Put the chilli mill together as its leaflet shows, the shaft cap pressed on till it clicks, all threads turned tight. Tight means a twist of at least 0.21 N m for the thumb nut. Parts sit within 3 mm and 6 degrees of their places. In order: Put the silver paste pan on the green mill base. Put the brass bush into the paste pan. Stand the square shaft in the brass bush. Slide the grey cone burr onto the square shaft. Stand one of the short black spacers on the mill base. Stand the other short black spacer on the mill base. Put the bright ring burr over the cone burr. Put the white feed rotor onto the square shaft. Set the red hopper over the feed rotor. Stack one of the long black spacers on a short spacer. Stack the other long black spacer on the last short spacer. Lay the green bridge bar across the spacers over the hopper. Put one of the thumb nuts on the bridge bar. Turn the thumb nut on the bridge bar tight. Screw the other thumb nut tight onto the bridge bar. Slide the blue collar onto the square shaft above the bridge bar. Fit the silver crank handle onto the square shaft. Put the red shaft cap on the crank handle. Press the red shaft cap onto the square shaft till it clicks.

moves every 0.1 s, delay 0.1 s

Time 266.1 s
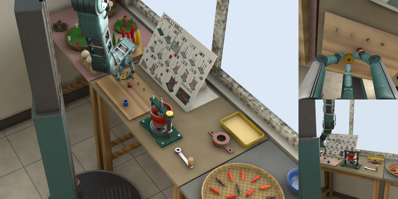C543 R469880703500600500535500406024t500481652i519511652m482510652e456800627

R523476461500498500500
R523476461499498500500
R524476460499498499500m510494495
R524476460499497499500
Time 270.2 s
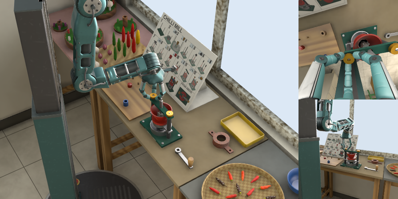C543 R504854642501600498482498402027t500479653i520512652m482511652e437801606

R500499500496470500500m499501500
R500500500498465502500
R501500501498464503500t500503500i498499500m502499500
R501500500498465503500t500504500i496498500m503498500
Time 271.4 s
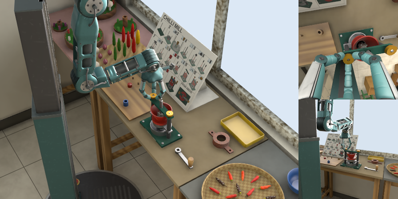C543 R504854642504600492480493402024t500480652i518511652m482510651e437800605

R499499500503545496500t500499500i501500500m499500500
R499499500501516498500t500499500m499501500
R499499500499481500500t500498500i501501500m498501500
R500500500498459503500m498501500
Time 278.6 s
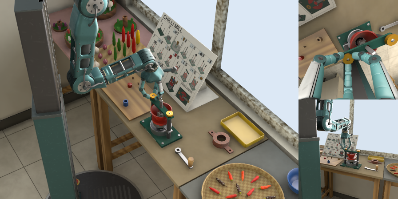C543 R504854642504600491456494410025t500479651i517510651m482510652e434800603

R499499500500502499500t500499500i501501500
R499500500498471502500
R500500500497455503500
R501500501498450503500
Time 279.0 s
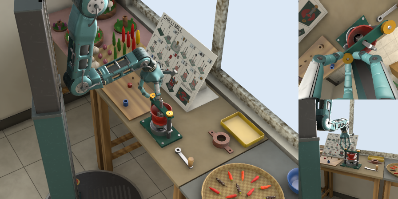C543 R504854642504600492447495415028t500477652i519511651m481511652e433799602

R501500501498448504500
R501500500498449504500t500501501i502501501m501500501
R501500500497449504500t500503501m503499501
R501500500497452504500t500504501
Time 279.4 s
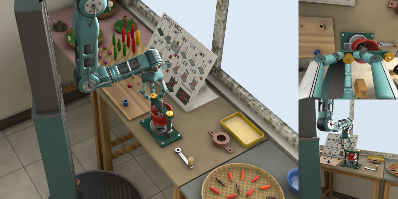C543 R504854642505600492518491402029t500477652i520512652m481511652e442801608

R501500500498470503500t500502499i497498499m503498499
R501500500499489501500t500504497i492495497m507496496
Rt500505497i490494496m510494495
R500499500500500500500t500504498i494497498m507496496
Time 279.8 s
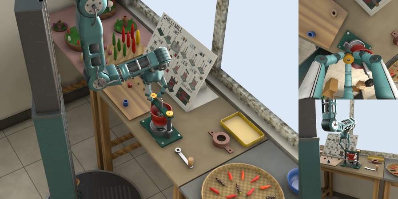C543 R504854642505600492560491420026t500479652i519511652m481511653e449802610

R500499500
R500499500500503500500
R500499500501521499500
R500499500502540497500
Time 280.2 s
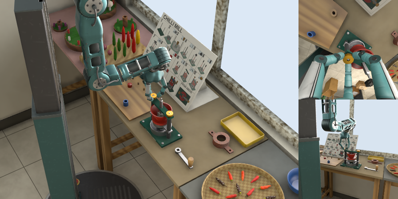C543 R504854642505600492559491419025t500480652i519511652m482510652e449802610

R500499500502549496500
R500499500503550495500
R499499500503550495500t500505498i493496497m508495496
R500499500503550496500t500504498i494497497m506496497
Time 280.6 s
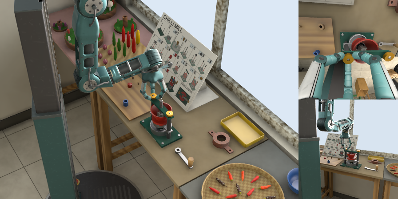C543 R504854642505600492489493401025t500479652i518511652m482510652e436800605

R500499500503549496500t500502499i498499499m502499499
R500499500502545496500t500499500i501500500m499501500
R500499501501516498500t500499500i502501500m498501500
R500499500499481501500t500499500i502501500m498501500
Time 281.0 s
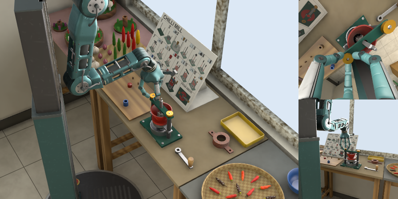C543 R504854642504600492434497425026t500478652i518511652m482511652e432799600

R500500500498459503500
R500501501498451504500
R500501501498449504500
R501500500498449504500i501501501m499500501
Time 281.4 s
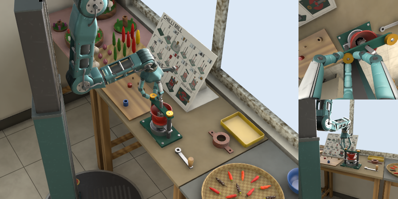C543 R504854642505600492474493404030t500477652i520512652m480512652e435800604

R501499500497449504500t500504501i497498501m503498501
R501499500497449504500t500504500
R500500500499475503500i496498500m504498500
R500500499501515500500t500502498i497498498m504498498
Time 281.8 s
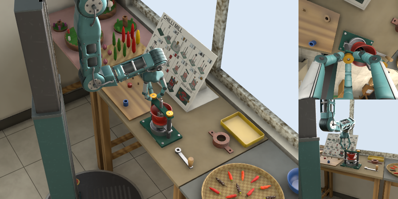C543 R504854642506600492546490412027t500479653i519511653m481511653e447801609

R500500499502542497500t500505497i494496496m508495495
R499500499502550496500
R499500499502551496500t500506498i493496497m508495496
R499499500503551496500t500506497i493496496
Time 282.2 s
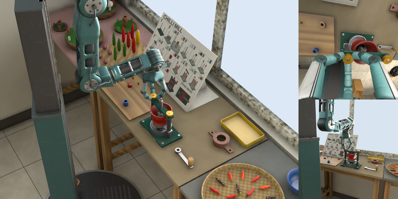C543 R504854642505600492506492401025t500479652i518510652m482510652e440801607

R499499500503550495500t500503499i496498499m504498499
R499499500502548495500t500499500i501500500m499500500
R499499500502530497500
R499499500500495499500t500498500i502501500m498501500
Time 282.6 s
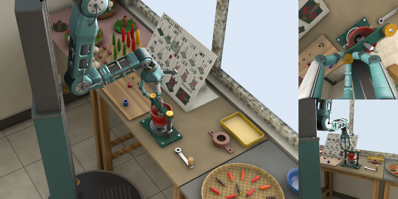C543 R504854642504600492439496421026t500479652i518510652m482510652e433799601

R500500500498466502500
R500500501497453503500
R501500501498450504500
R501500500498448504500i501501500m499501500
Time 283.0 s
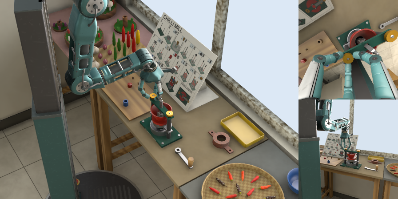C543 R504854642505600492466494406030t500476652i520511652m480511652e434800604

R501500500497449504500t500503500m503498500
R501500500497449504500t500502499i497498499m502499499
R501500500498461504500t500505498i493496497m507496497
R501500500500498501500t500508497i488493495m510494495
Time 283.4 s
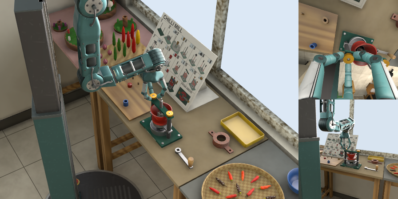C543 R504854642506600492540491409028t500478652i520512652m481511652e445801609

R500500500501533498500
R500500500502549496500i491495496m511494495
R500500500503551495500
R500500500503551495500
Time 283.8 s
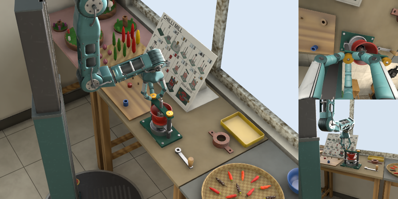C543 R504854642505600492514491401024t500480651i518510651m482510651e442801607

R500500500503550496500t500504498i494497497m506496497
R500499500502549496500t500501500i499499500m501499500
R500499500502541496500t500499500i501500500m499501500
R500500500501509498500t500499500i501501500m498501500
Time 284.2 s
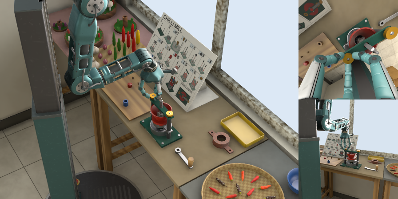C543 R504854642504600492438496422026t500479652i518511652m482511652e433799600

R500500500499475502500
R500501499498456504500
R500500500498450504500
R500500501498449504500
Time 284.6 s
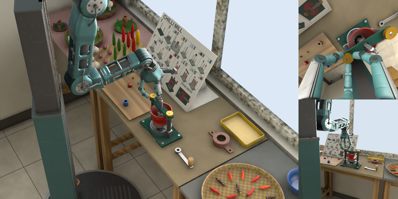C543 R504854641505600492460494409029t500477652i519511652m480511651e434800603

R500500501497449504500t500499500i500500501m499500501
R501500500497449504500i501501501m502499501
R501500500498451504500
R500500500499466503500m504498500
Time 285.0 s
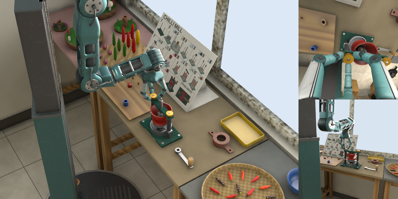C543 R504854642506600492532490406030t500477652i520512653m480512652e444801608

R500500500499485502500t500502500i496498499m502499499
Rt500505498i492495497m506497497
Rt500508497i488493495m509495495
R500500500500502500500t500504498i494497497m505497497
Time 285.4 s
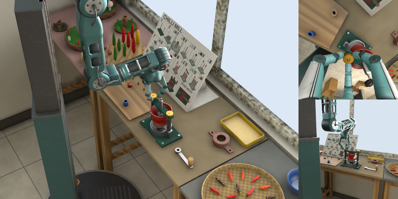C543 R504854642505600492560491421026t500478652i518511652m482510652e450802610

R500500500501517499500t500503499
R500499500502536497500t500503499i494497497m506497497
R500499500502548496500
R500499500502551496500
